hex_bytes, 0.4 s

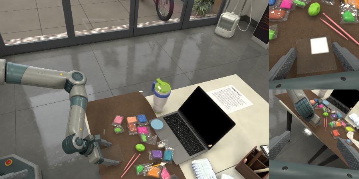R -277 735 288, 53 59 61, 83 -18 -53, 128. L -45 997 550, 62 74 26, 39 0 -92, 99. Camera 1016, 5 70 72, 100 -7 0

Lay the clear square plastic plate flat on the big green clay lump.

8008008008008008000008DE80074F80080080045D
